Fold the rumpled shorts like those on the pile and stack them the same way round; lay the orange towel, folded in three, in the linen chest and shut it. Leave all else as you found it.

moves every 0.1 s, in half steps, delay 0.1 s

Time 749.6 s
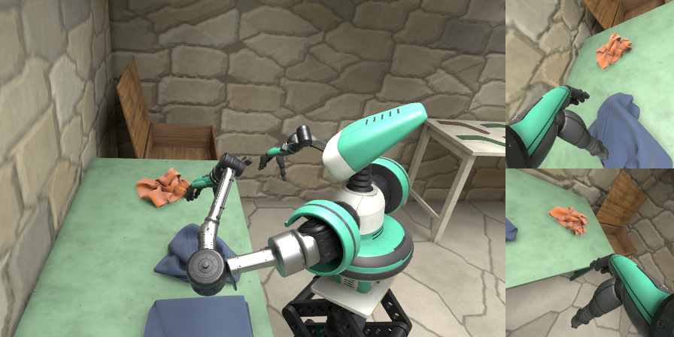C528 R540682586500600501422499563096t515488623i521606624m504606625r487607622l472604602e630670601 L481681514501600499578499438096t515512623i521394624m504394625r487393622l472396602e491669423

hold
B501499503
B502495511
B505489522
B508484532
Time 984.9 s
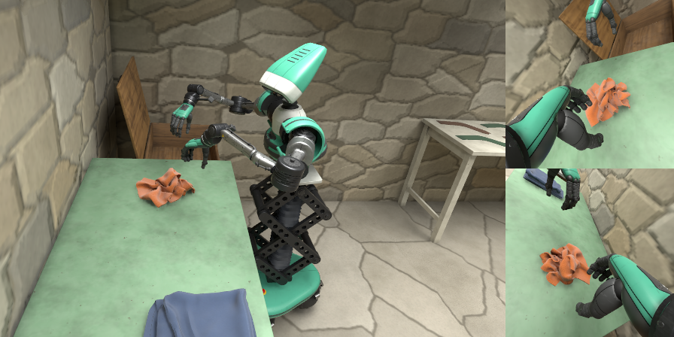C528 R434685666496599489460489409058t515509625i521583626m504583625r487583622l473583611e497673749 L461685595494600505579507439058t515489625i521416625m504417625r487417622l472414609e544647520

R439514448504496499500t500499500i500500499m500499500l499503498 L438518492498492501500t499499500i500501500
R439520448504496499500t500505500i500497500m500498500l499502498 L438522492497492500500t500496500i500503500m500502500e457498518
R439524448503496500500t500501500i500499500m501500500l499506498 L437526493499492498500t500501500i500499500m499500500
R441530451503496500500t500505500i500497500m500499500l499501498 L438530495500494500500
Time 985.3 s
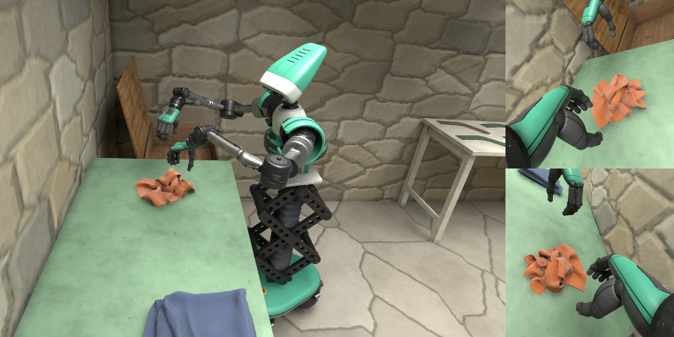C528 R420688655498600492463492407056t515511625i521582625m504581625r487582622l473583611e485674733 L447689593495600503582506443053t515487625i521420625m504419625r487418622l472416609e534648524

R444534451504498502500t500499500i500501500m500501500l500500499 L442538497499494498500m500499500
R451544454504498502500t500499500 L447546498497494500500
R455554461503498500500 L451552500498496501500
R461564466503498500500 L458558503500496500500
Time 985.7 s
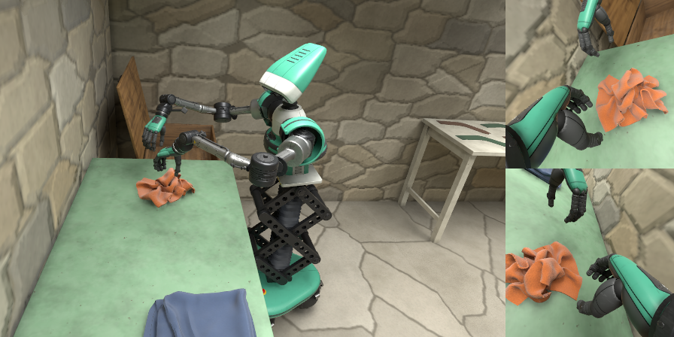C528 R408696644498600495466495406053t515513625i521581625m504581625r487582622l472584609e478673718 L434697592497600502585504447054t515488625i521419625m504419625r487418622l472416609e525650529

R464568466503498500500 L462562505499496498500e470518523
R469572470 L465566505e471518525
R473570475501500502500 L469566505498498501500
R479560481501500502500 L476554504498496501500
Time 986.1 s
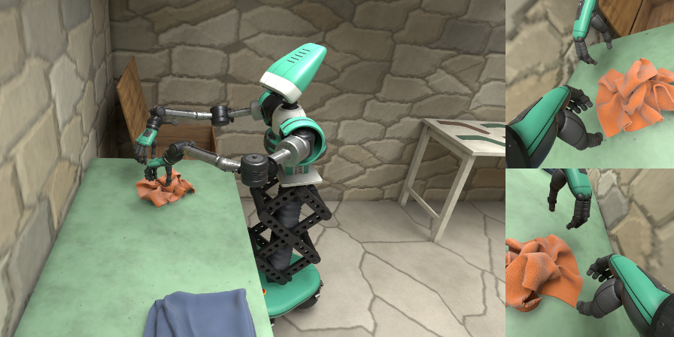C528 R400712636500600497467497406054t515512625i521581625m504581625r487582622l473584609e476674703 L424713593498600502586502449054t515488625i521419625m504419625r487418622l472416609e516656536

R486542488503498500500 L485538503
R494520495 L492518503500500500500
R499506498 L498506501
hold
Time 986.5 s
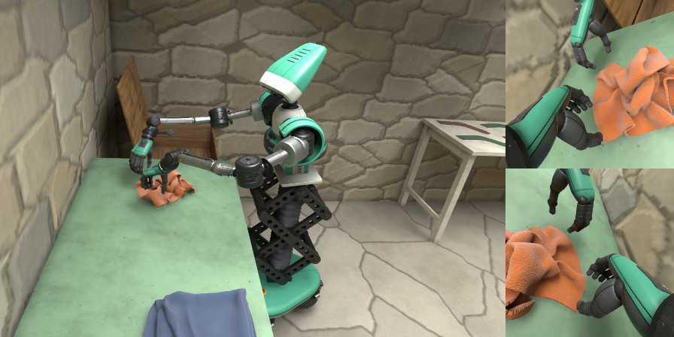C528 R397720634500600499468499405054t515512625i521581625m504581625r487582622l473584609e476674697 L422720593499600501587502450054t515488625i521419625m504419625r487418622l472416609e514658538

hold
R499510498 L500510500
R499524496498502501500 L498524501
R499540491 L497540502
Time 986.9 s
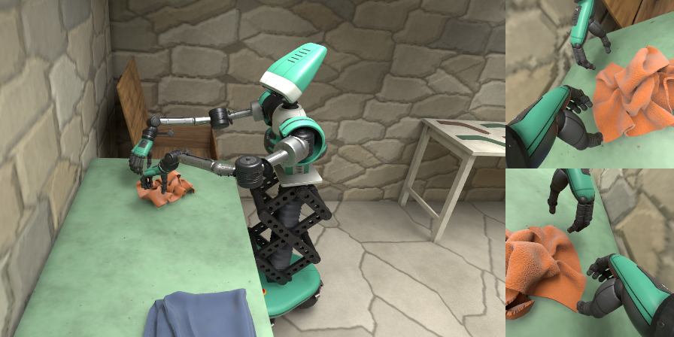C528 R397721634499600499468499405054t515512625i521581625m504581625r487582622l473584609e476674697 L421721593498600501587502450054t515488625i521419625m504419625r487418622l472416609e514659538

R496548491 L495548503500498500500
R497540492 L495542503
R498528494 L498530501
R500514497 L500514500
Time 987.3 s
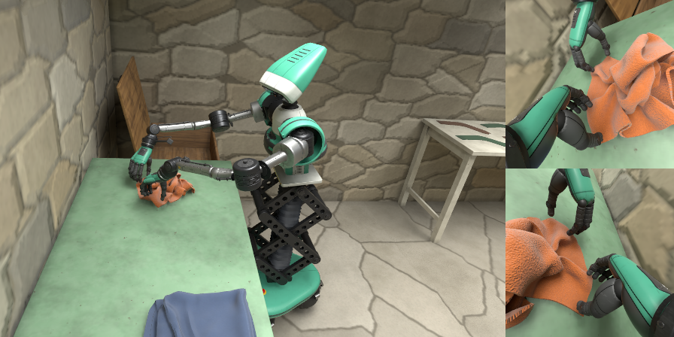C528 R397730632499600498467498405054t515512625i521581625m504581625r487582622l473584609e477676693 L421730594499600501587502451054t515488625i521419625m504419625r487418622l472416609e513663540

hold
hold
R500500500
R500502500 L500502500
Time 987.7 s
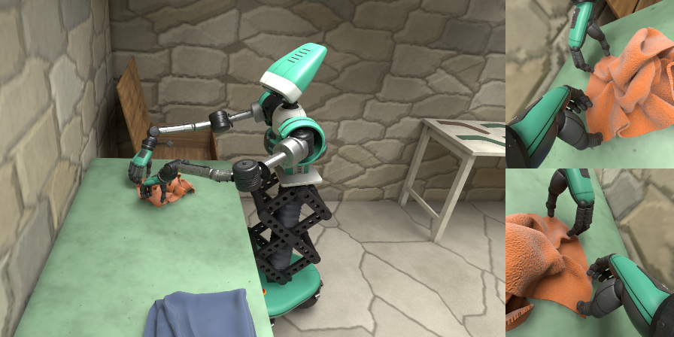C528 R397732632499600498468498405054t515512625i521581625m504581625r487582622l473584609e477676691 L420732594498600501587502451054t515488625i521419625m504419625r487418622l472416609e513664540

R500504500 L500506500
R500506500 L500508500
R502506499 L500506500
R502504499 L500506500
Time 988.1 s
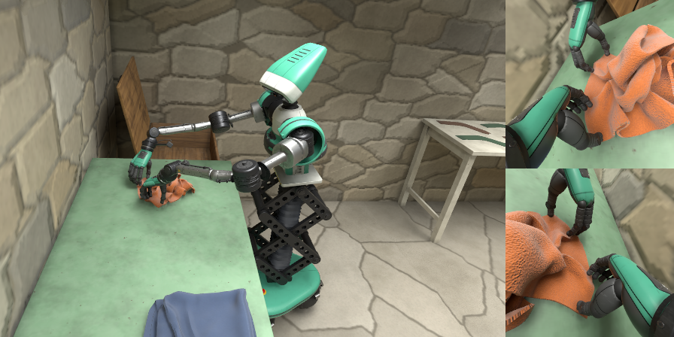C528 R396733632499600498467498405054t515512625i521581625m504581625r487582622l473584609e477676691 L420733594498600501587502451054t515488625i521419625m504419625r487418622l472416609e513664541

R500506500 L500506500
R500506500 L501506502
R500506500 L501506502
R501506502 L500508500
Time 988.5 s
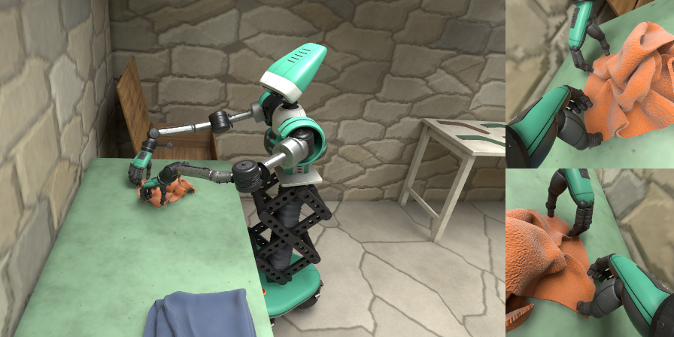C528 R397734632499600498467498405054t515512625i521581625m504581625r487582622l473584609e477676690 L420735594498600501587502451054t515488625i521419625m504419625r487418622l472416609e513665541

L500508500
R500506500
hold
Rt500500499
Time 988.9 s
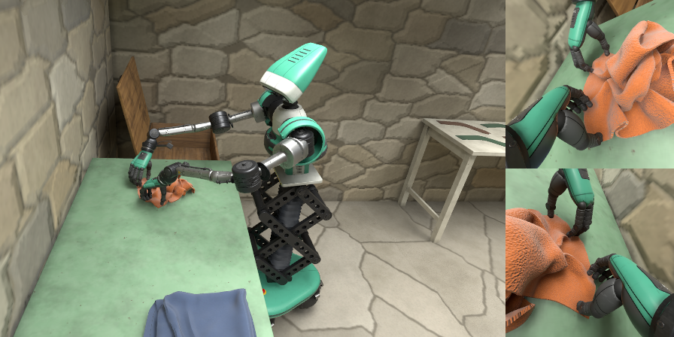C528 R397734632499600498467498405054t515512625i521581625m504581625r487582622l473584609e477676690 L420735594498600501587502451054t515488624i521419625m504419625r487418622l472416609e513665541

hold
Rt500503500i500497500m500497500r500497500l500497500 Lt500497500i500503500m500502500r500503500l500502500
Rt500505500i500495500m500495500r500495500l500495500 L500506500t500495500i500505500m500505500r500505500l500504500
R501506502t500505500r500495500l500495500 L500508500r500505500l500504500
Rt500505500i500495500m500495500r500495500l500495500 Lt500495500i500505500m500505500r500505500l500504500
R500508503t500504500i500495500m500495500r500494500l500494500 L502508499t500495500i500505500m500505500r500505500l500504500
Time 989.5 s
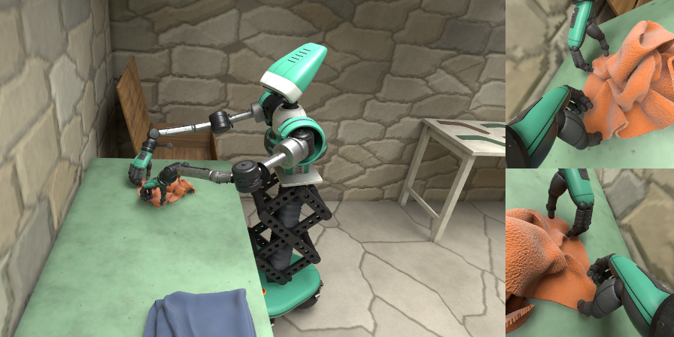C528 R397734631499600498467497405048t515515624i521579625m504577625r487578622l472579609e477676690 L420735594498600501587502451048t515486624i521423625m504422625r487422622l472420609e513665541

Rt500504500i500495500m500495500r500494500l500495500 Lr500506500l500504500
Rt500504500i500495500m500495500r500494500l500495500 Lt500495500i501505500m500504500r500506500l500504500
Rt500504500i500495500m500495500r500494500l500495500 Lt501495500i501505500m500504500r500506500l500504500
R498508501t500504500i500495500m500495500r500494500l500495500 L499510498t501495500i500505500m500504500r500506500l500505500
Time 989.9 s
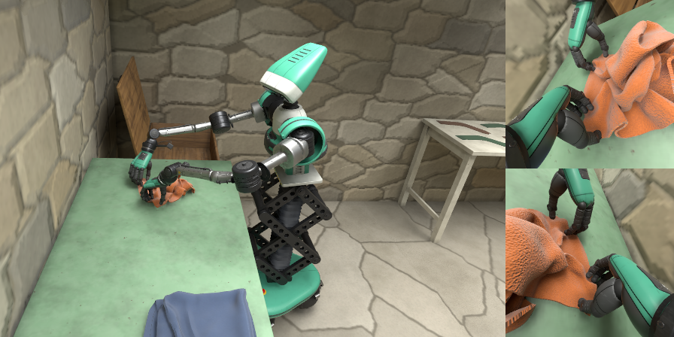C528 R397735632499600498467498405040t515518624i521574625m504572625r487571622l472573609e477676690 L420735594498600501587502451041t514483625i521428625m504426625r487429622l472425609e513665541

Rt500505500i500495500m500495500r500494500l500495500 Lt501494500i500505500m500504501r500506500l500505500
Ri500494500m500495500r500494500l500495500 Lt500494500i500505500m500504501r500506500l500505500
Rt500505500i500494500m500495500r500494500l500495500 Lt500494500i500505500m500504500r500506500l500505500
Rt500505500i500494500m500495500r500494499l500495500 Lt500494500i500505500m500505500r500506500l500505500
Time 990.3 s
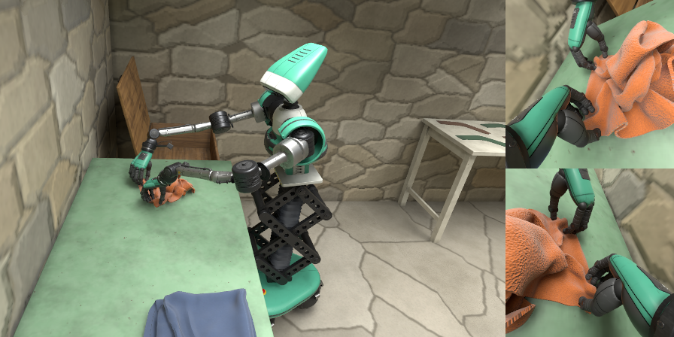C528 R397735631499600498468498405031t515521624i521568626m504566626r487563622l472566609e477676689 L420735594498600501587503451031t515478625i521435625m504431626r487437622l472431609e512666542

Rt500506500i500493500m500494500r500494499l500495500 Lt501493500i500506500m500506500r500506500l500505500
Rt501506500i500493500m500494500r500494500l500495500 Lt501493500i500506500r500506500l500506500
Rt501506500i500492499m500494500r500495500l500495500 Lt501493500i500506500m500506500r500506500l500506500
R500510503t501506500i500491499m500494499r500495500l500495500 Lt500493499i500507499m500501499r500506500l501506500
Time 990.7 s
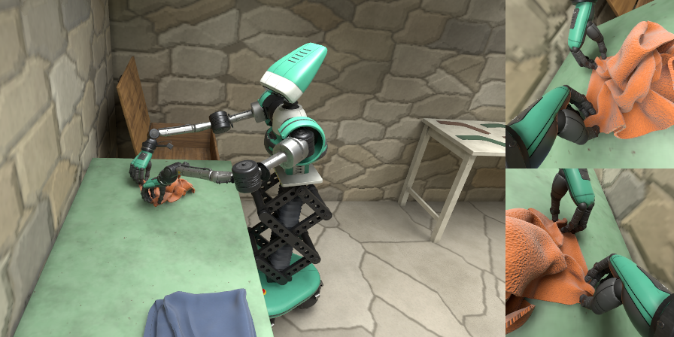C528 R397734631499600498468497405022t514525625i521564626m504561626r487556621l472561609e477676689 L420735594498600501587503451021t515473625i521440626m504434626r487443622l472437609e512666542

Rt500507500i500491499m500494499r500494500l501495500 L502510496t500492499i500507499r500506499l501506500
Rt500507499i500492499m500494499r500495500l501495500 Lt500492499i500507499r500506499l500506500
Rt500508500i500491499m500494500r500495500l500495500 Lt500498500i500506500l500506500
R500508503t500507500i500492499m500495500l500495500 Lm499500500l500506500
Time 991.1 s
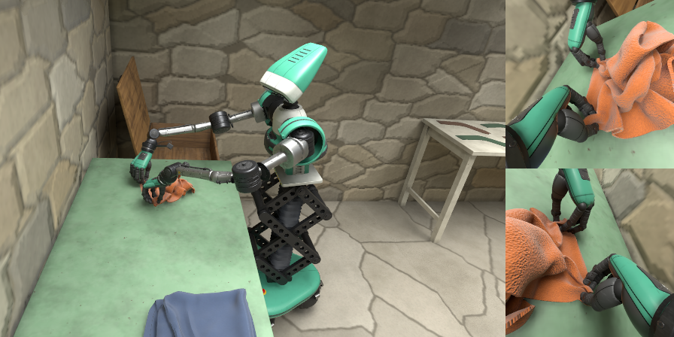C528 R397734631499600498468497405010t515530625i521557626m504554625r487550622l473554609e477676689 L420735594498600501587503451015t515469625i522445626m504434625r487451621l472445610e513666541

Rt500505500i500497499m500494500l500496500 Lt502482495i499510496m500504499r500494500l500498500
Rt501512497i499492497m500496498 Lt504468487i498517492m500508497r500494500
Rt503528490i498483494m501492496 Lt506458479i497522488m500512496l500496500
R498510504t505541481i497477489m501489493 L500510497
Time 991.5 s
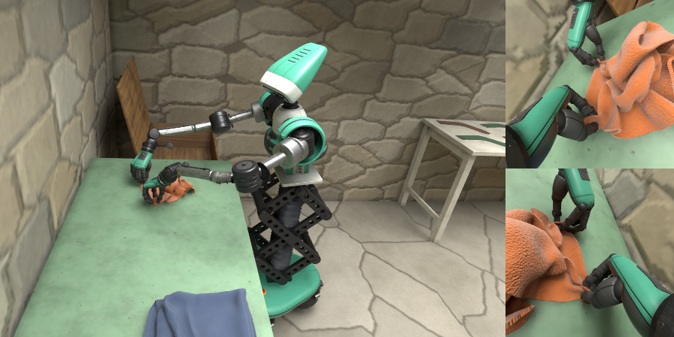C528 R397734631499600498468497405005t514531626i521552626m504551626r487547622l472549609e477676689 L420735594498600501587503451010t514466624i523447626m504435625r487448621l472446609e513666541

Rt506544477i497476488m501487493 Li495522489
L500510497m501509497r500501500l500501500
Lt506463481i497524489
Rt506542478 Li496524489
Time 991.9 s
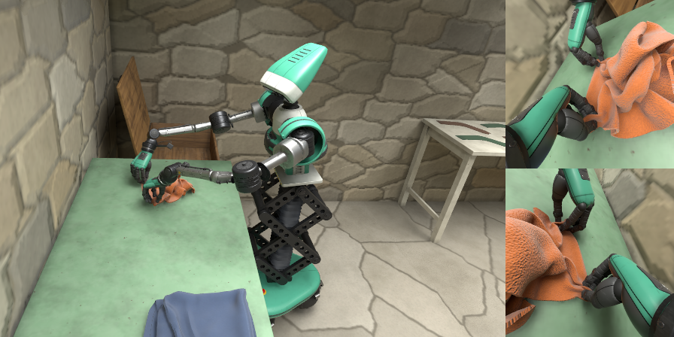C528 R397734631499600498468498405002t514534625i521552626m505551626r487547622l472549609e477676689 L420735594497600501587503451006t515463624i523446626m504438624r487447621l472445610e513666541

L500512497m500509497r500501500
Lt506462480i497525488m500509497r500502500l500501500
L500510497
Ll500501500
Lm500509497
hold
Lt506461480l501501500
Li496525488
hold
Lt506461479i496526488m500510496
Lr500501500
R500510503
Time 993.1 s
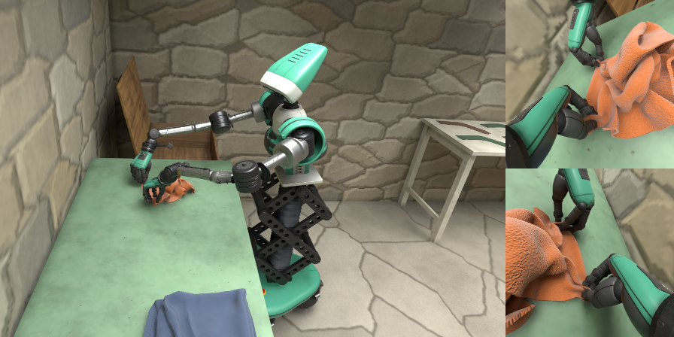C528 R397734631499600498468497405002t514534625i521552626m505551626r487547622l472549609e477676689 L420735594497600501587503451005t514463624i522447627m504439624r487450621l473448610e513666541

Ll500501500
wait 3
R500508503
hold
hold
R500494503 L501496494
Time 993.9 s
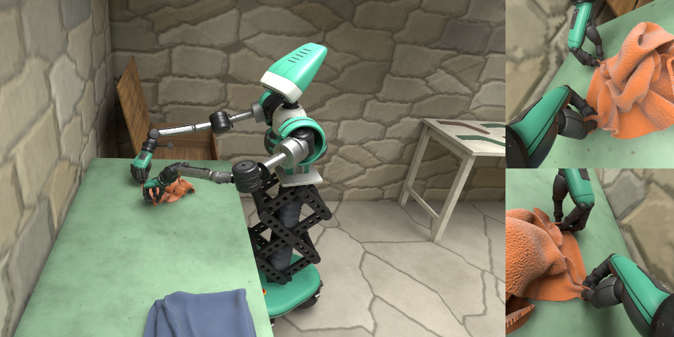C528 R397734631499600498468497405002t514534625i521552626m505551626r487547622l472549609e477676690 L420735594497600501587503451005t514463624i522447627m504439624r487450621l473449610e513666541

R500478503 L499478496
R498454501 L497456495499502498500
R500436503501498502500 L497436495497504500500
R503428505502494506500 L495428496494510502500
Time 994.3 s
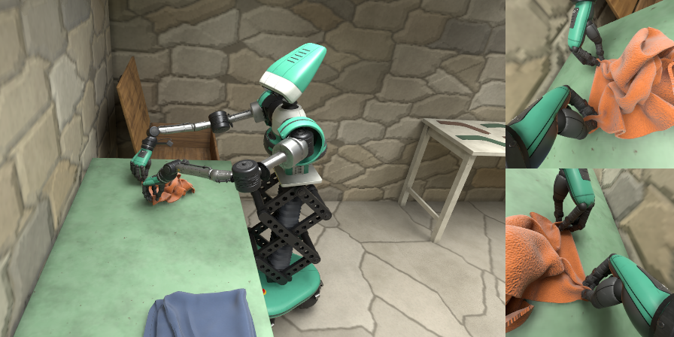C528 R397730631499600498468498405003t514534625i521552626m505552627r487547622l472549609e477676692 L420731594498600501587502450005t514463624i522447627m504441624r487450621l473449610e513664541

R506430508503492508500 L492430496491518504500
R508434511506490508500 L489430495491522504500
R509436513506490508500 L488432494491522504500t506460479e491470504
R512434514504490509500 L488432494491522504500e492468506
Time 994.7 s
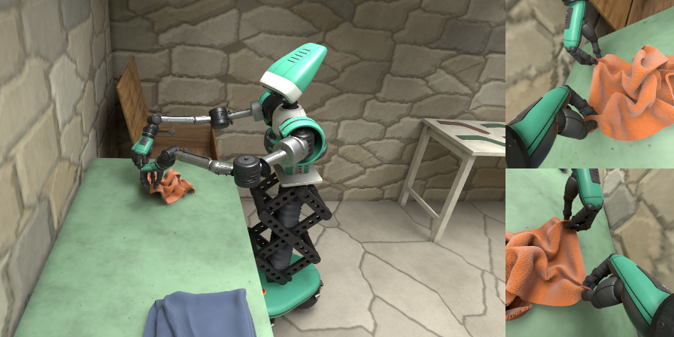C528 R398715633494600500473498404002t514535625i521552626m505552627r487547622l472549609e476673698 L418715593495600496580501440005t514463624i522447627m504441624r487450621l473449610e512658540

R515432514504490509500 L491432494491522504500
R514432512504490509500 L497430495489518505500i496527487
R514432510505492511500 L499430496489516508500
R514432510504494512500 L502432496490514510500
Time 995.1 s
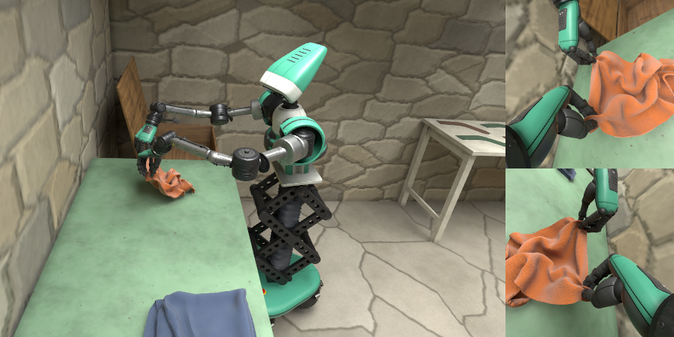C528 R400700635486599502480499402002t515535625i521553626m505552627r487547622l472549609e475670704 L416700592490599491569500428005t514463625i522446627m504440624r487450621l473449610e511652541

R514432510502494513500e496480529 L503432498491512511500
R516432509502494513500i497474487 L505432497491510511500e507470493
R515432511503496515500 L505430497491510511500e510468493
R517430510503496515500 L507430495491510511500
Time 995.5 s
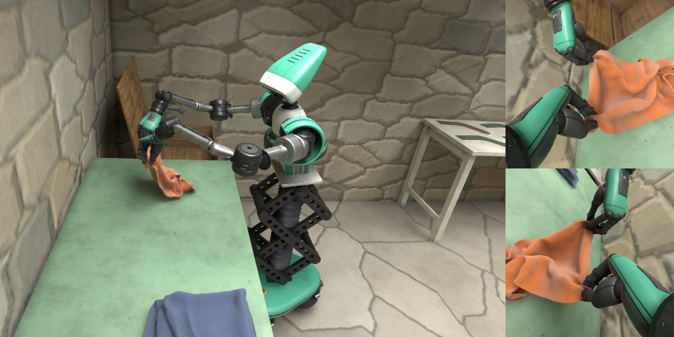C528 R403685636477597503485499401002t515536625i521553626m505552627r487547622l472549609e474667709 L416685592481597485562500421005t515463625i522446627m504440624r487450621l473449610e512647540

R517432507502496513500 L508432497491510511500
R517434507502496513500 L509434499491508511500
R516432509503496515500 L509432499492508513500
R519432509503494515500 L512432499492510513500
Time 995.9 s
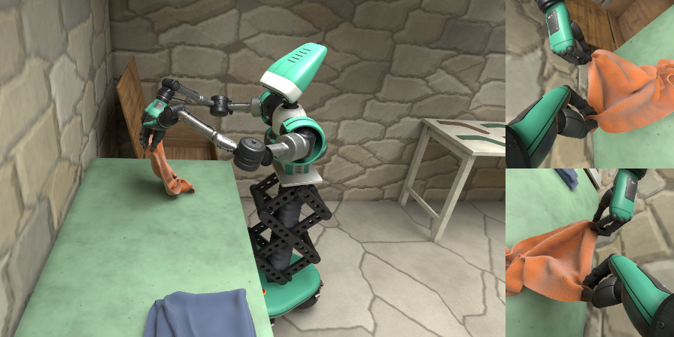C528 R406671637466594503487499401002t515536625i522553626m505552627r487547622l472549609e474662713 L417670592471594481555500417004t515463625i522446627m504440624r487450621l473449610e513642539

R519432509502494513500 L513434498491510511500
R520432508502496513500 L516434499491510511500e509474496
R520436508504496512500 L516436499492510510500e514470495
R515448507502496510500 L513448498493508507500i496527487e510476498
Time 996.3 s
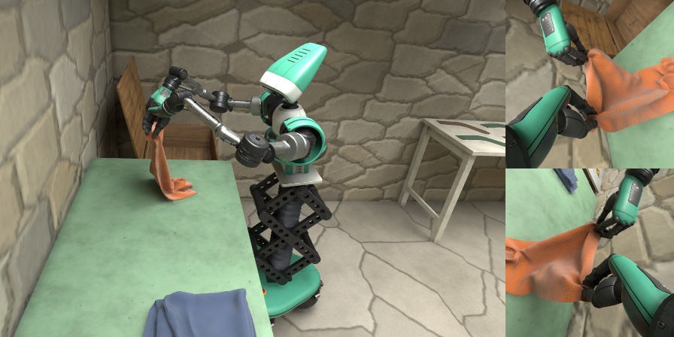C528 R410656638456590503491499400002t515536625i522553627m505552627r487547622l472549609e474657715 L419656592461590479548500412004t515463625i522446627m504440624r487450621l473449610e515637538

R512456506501496509500 L512458499495504506500e506482498
R506484505 L508484497
L499494496498500501500
hold
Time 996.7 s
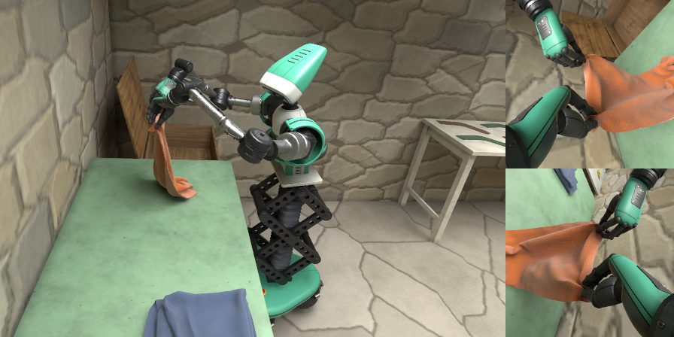C528 R413648639451587503493500400002t515536625i522554627m505552627r487547622l472549609e473655715 L422648593456587478544499410004t515462625i522446627m504440624r487450621l473449610e516634538

L499502496500498500500
L500500497
L500500497
hold
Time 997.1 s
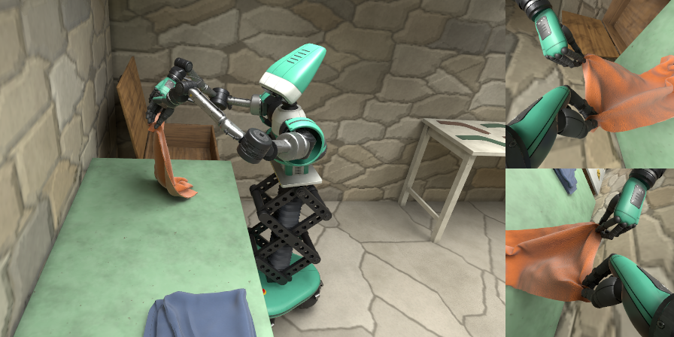C528 R413647639451587503493500400002t515536625i522554627m505552627r487547622l472549609e473654715 L422647593456587478544499410004t515462625i522446627m504440624r487450621l473449610e516633538

R500502503
hold
hold
hold
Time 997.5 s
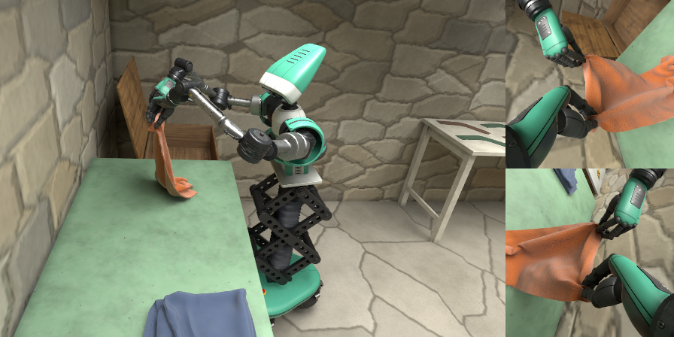C528 R413647639451587503493500400002t515536625i522553627m505552627r487547622l472549609e473654715 L422647593456587478544499410004t515462625i522446627m504440624r487450621l473449610e516633538

hold
hold
hold
hold
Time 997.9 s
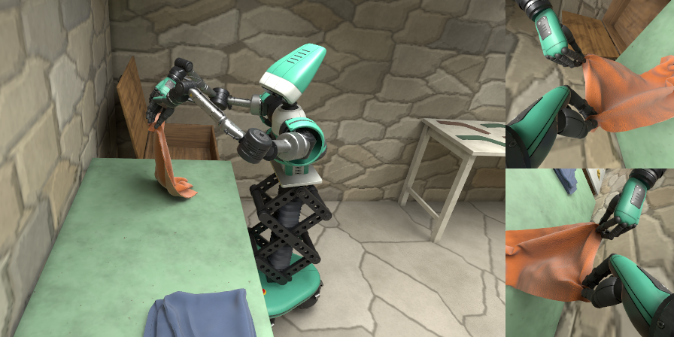C528 R413647639451587503493500400002t515536625i522554627m505552627r487547622l472549609e473654715 L422647593456587478544499410004t515462625i522446627m504440624r487450621l473449610e516633538

hold
hold
hold
hold
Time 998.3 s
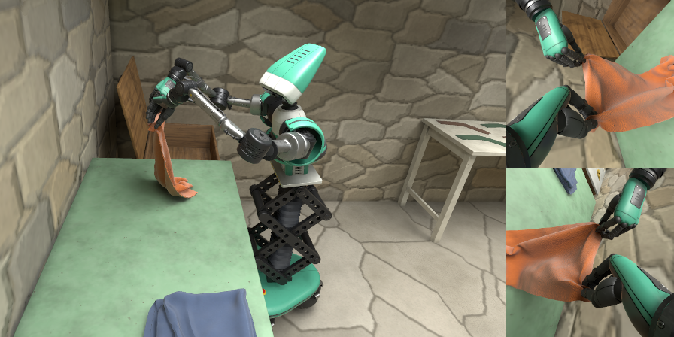C528 R413647639451587503493500400002t515536625i522554627m505552627r487547622l472549609e473654715 L422647593456587478544499410004t515462625i522446627m504440624r487450621l473449610e516633538

hold
hold
hold
hold
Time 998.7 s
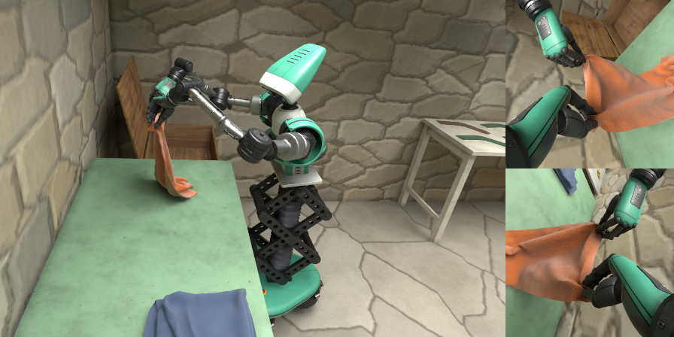C528 R413647639451587503493500400002t515536625i522554627m505552627r487547622l472549609e473654715 L422647593456587478544499410004t515462625i522446627m504440624r487450621l473449610e516633538

hold
hold
hold
hold
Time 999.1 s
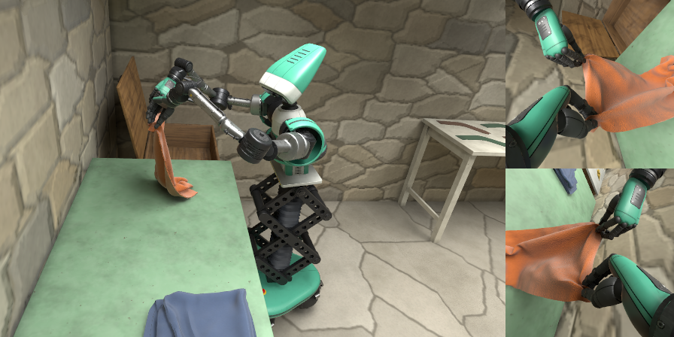C528 R413647639451587503493500400002t515536625i522553627m505552627r487547622l472549609e473654715 L422647593456587478544499410004t515462625i522446627m504440624r487450621l473449610e516633538

hold
hold
R501486502502500503500 L500486497500498503500
R501468502502500506500 L500468497498498504500
R506450501501500509500 L504448499496498508500
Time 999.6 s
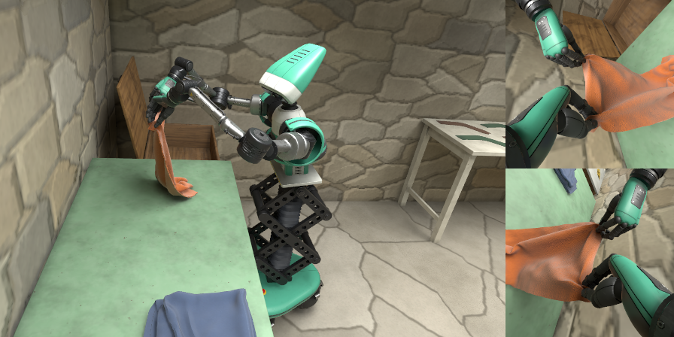C528 R413645639450586504493500400002t515536625i522553627m505552627r487547622l472549609e473654715 L422645593455587478544500410004t515462625i522446627m504440624r487450621l473449610e516633538

R508438501502500510500 L507436500495498511500
R513432501502500510500e502458496 L513430501495498511500
R516430501502498513500 L516430501495498511500
R519430503502498513500 L519430503495498513500
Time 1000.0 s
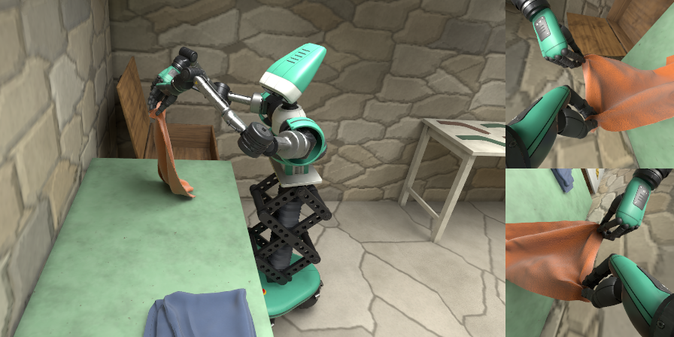C528 R415632639443582504493500400002t515536625i522553627m505552627r487547622l472549609e473647714 L423632593449582475544500410004t515462625i522446627m504440624r487450621l473449610e517628539

R522434504502500513500 L522436504495498513500
R528436505502500513500 L528436505494498512500
R536440506502500513500 L533438506494498512500
R546444509502500513500 L543444509494498512500e521476495
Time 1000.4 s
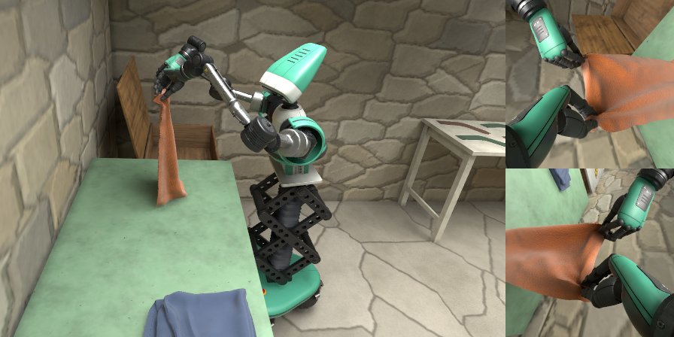C528 R420618639436576505493501400002t515536625i522553627m505552627r487547622l472549609e474640713 L428618594442576471544500410004t515462625i522446627m503440624r487450621l473449610e519623540

R552448512501500512500 L551450510495498511500e526476492
R558456513501498509500 L558456510496498508500e526482489
R561464514501498509500 L561462511496498508500e526484489
R564472514501500509500 L564472511496500508500e529490485
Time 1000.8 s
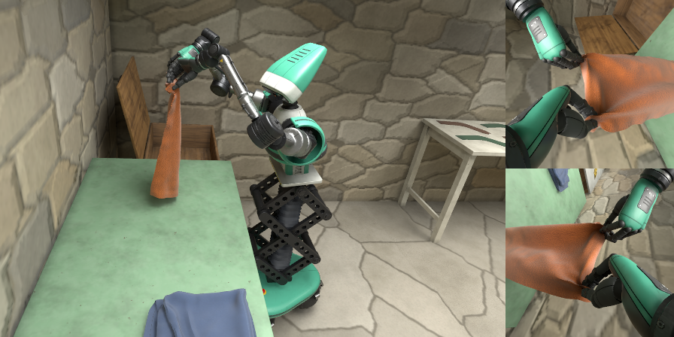C528 R431607641429571505494501400002t515536625i522553627m505552627r487547622l472549609e475635715 L439607597437571468545500411004t515462625i522446627m503441624r487450621l473449610e523619538

R568482516501500509500 L568482513496500508500e529496482
R569490515502500506500 L571490514497498507500e529496482
R572496516501500504500 L571498514498498504500e529496485
R572498516 L570500512e529496485
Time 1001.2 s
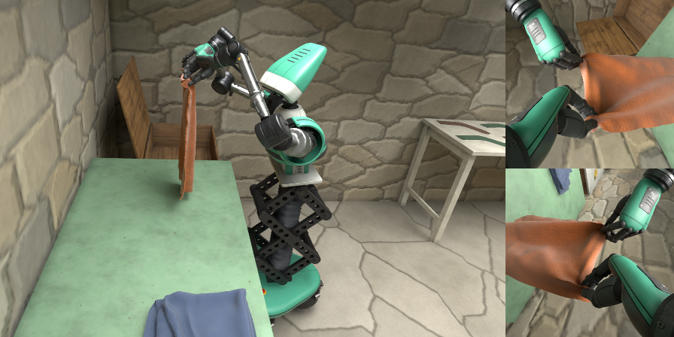C528 R445604644425566505493500400002t515536625i522553627m505552627r487547622l472549609e476633719 L454604600433566467545500411004t515462625i522446627m503441624r487450621l473449610e530617535

R570500517501500502500 L568500513e525496487
R570498517e514478524 L569498515501498502500
R570500517e520470528 L571502514500498503500
R572500516503500500500e524466534 L574500514
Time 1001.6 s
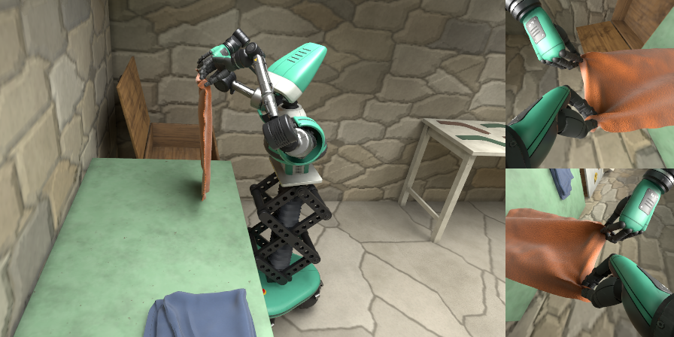C528 R460604647424565505493500400002t515536625i522553627m505552627r487547622l472549609e478631723 L469604603432565466545501411004t515462625i522446627m503441624r487450621l473449610e535616532

R569500515e521470527 L568500513
R556500514e517476517 L556498510500500500500
R541500510500500500500e515482519 L539500507
R521500505 L519500503
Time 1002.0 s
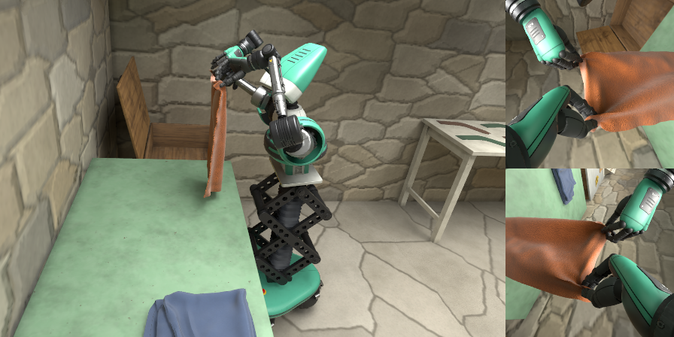C528 R474604650423564505493501400002t515536625i522553627m505552627r487547622l472549609e483625728 L482604605431564466544500410004t515462625i522446627m503440624r487450621l473449610e540615531

hold
hold
hold
hold
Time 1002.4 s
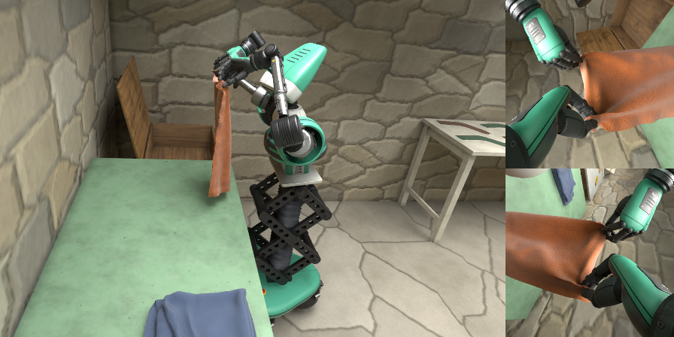C528 R475604650423564505493500400002t515536625i522553627m505552627r487547622l472549609e484623730 L484604606431564466545500410004t515462625i522446627m503441624r487450621l473449610e541615531

L502500499
hold
hold
hold
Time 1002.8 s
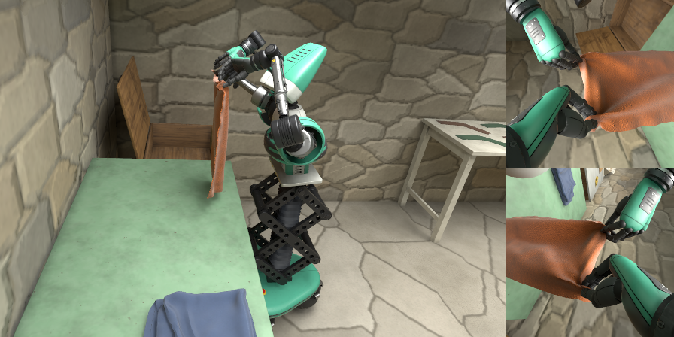C528 R475604650423564505493500400002t515536625i522553627m505552627r487547622l472549609e484623730 L484604606431564466545500410004t515462625i522446627m503441624r487450621l473449610e541615531

hold
hold
hold
hold
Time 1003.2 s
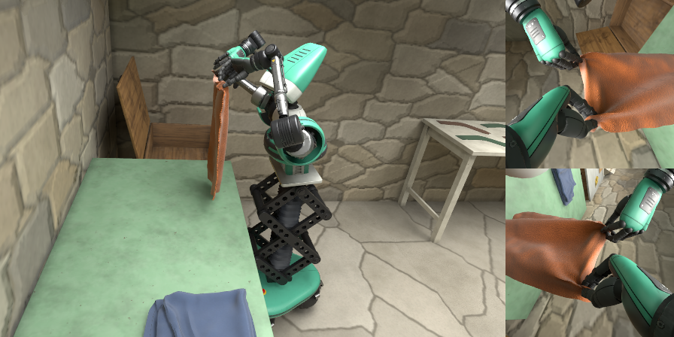C528 R475604650423564505493500400002t515536625i522553627m505552627r487547622l472549609e484623730 L484604606431564466545500410004t515462625i522446627m503441624r487450621l473449610e541615531

hold
hold
hold
hold
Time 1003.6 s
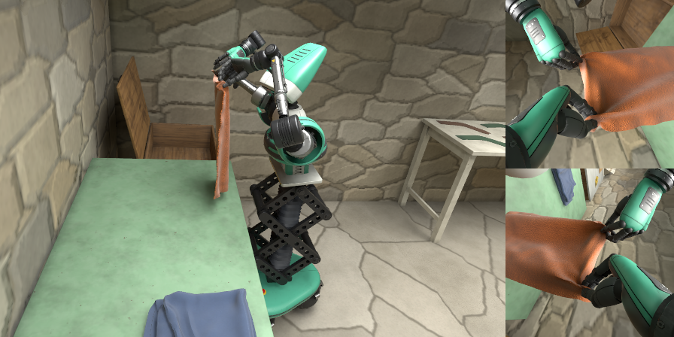C528 R475604650423564505493500400002t515536625i522553627m505552627r487547622l472549609e484623730 L484604606431564466545500410004t515462625i522446627m503441624r487450621l473449610e541615531

hold
hold
hold
hold
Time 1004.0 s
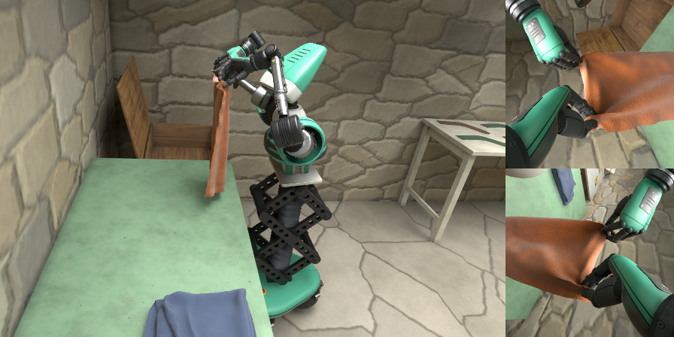C528 R475604650423564505493500400002t515536625i522553627m505552627r487547622l472549609e484623730 L484604606431564466545500410004t515462625i522446627m503441624r487450621l473449610e541615531

hold
hold
hold
hold
